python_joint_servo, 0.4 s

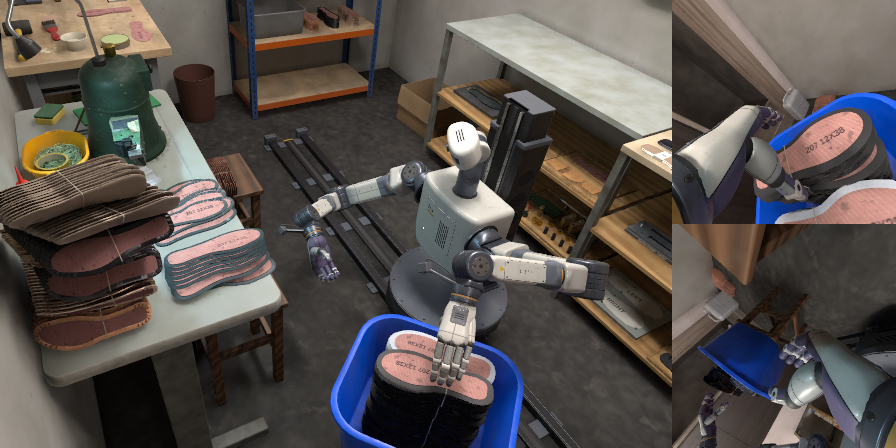R joints 43 39 -38 105 -71 61 -55, 519 -25 529, -3 95 31, 11 31 -94, 47, tips 15 16 124, 21 78 125, 4 77 125, -12 78 122, -27 80 110. L joints -2 124 23 98 83 -79 64, 506 507 740, 15 15 -98, -69 -69 -21, 96, tips 15 16 121, 21 -110 122, 4 -110 123, -13 -111 120, -28 -108 100. Torso joints 135. Base. Camera 1066 985 1706, -37 -66 -65, -90 44 6
right.servo_j([0.753, 0.685, -0.657, 1.829, -1.241, 1.062, -0.961])
right.gripper.move(0.047)
right.move_thumb(0.015, 0.016, 0.124)
right.move_index(0.021, 0.078, 0.125)
right.move_middle(0.004, 0.077, 0.125)
right.move_ring(-0.012, 0.078, 0.122)
right.move_little(-0.027, 0.080, 0.110)
left.servo_j([-0.040, 2.158, 0.398, 1.703, 1.447, -1.387, 1.113])
left.gripper.move(0.096)
left.move_thumb(0.015, 0.016, 0.121)
left.move_index(0.021, -0.110, 0.122)
left.move_middle(0.004, -0.110, 0.123)
left.move_ring(-0.013, -0.111, 0.120)
left.move_little(-0.028, -0.108, 0.100)
torso.move(0.135)
base.move(0.000, 0.000, 0.000)

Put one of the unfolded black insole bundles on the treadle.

right.move_middle(0.004, 0.078, 0.125)
left.servo_j([-0.037, 2.126, 0.371, 1.752, 1.408, -1.374, 1.149])
left.move_index(0.021, -0.110, 0.123)
left.move_ring(-0.013, -0.111, 0.119)
